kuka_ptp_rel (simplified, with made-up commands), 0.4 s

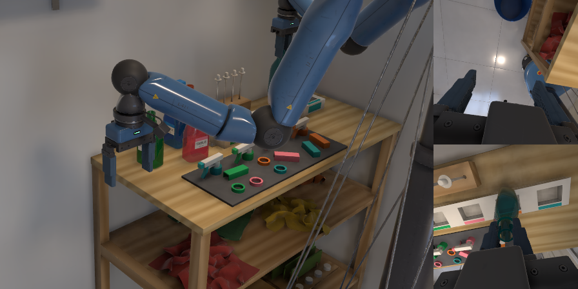R joints 13 35 77 0 -112 -11, 613 -343 236, 0 1 -100, -4 -100 -1, 24. L joints 48 13 102 0 -115 -48, 364 524 184, 0 0 -100, 0 -100 0, 94. Torso joints 787. Base. Camera -515 1229 828, 59 -67 -45, -72 -69 7

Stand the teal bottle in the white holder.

R: PTP_REL {A1 1.86, A2 0.84, A3 -2.53, A4 0.34, A5 1.32, A6 4.26}
R: GRIP(20.3)
L: PTP_REL {A1 -0.90, A2 -0.11, A3 0.38, A4 -0.38, A5 -0.21, A6 0.73}
SET_base({forward 0.0, left -0.1, turn_left 0.05})
